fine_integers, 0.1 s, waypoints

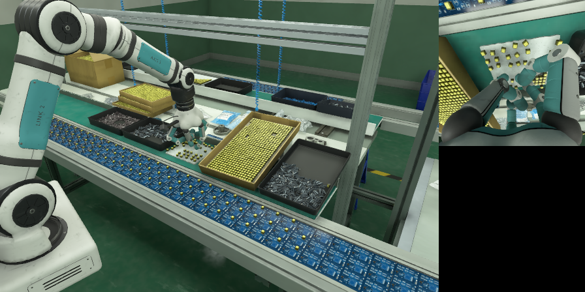R 595 161 37, 12 2 -99, 72 68 10, 30, tips 0 28 100, 26 -9 109, 8 12 146, -16 21 108, -13 -5 147. Base. Camera 77 -656 565, 54 69 -49, 78 -62 -2
59537,16133,3658,12093,27866,965,3029,0,2816,9995,2612,-858,10903,840,1170,14638,-1620,2144,10782,-1343,-450,14656,0,0,0

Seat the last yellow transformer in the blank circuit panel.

60379,16227,3657,12092,27864,966,3022,0,2810,10001,2596,-872,10923,840,1183,14637,-1635,2193,10870,-1350,-462,14654,-52,42,1
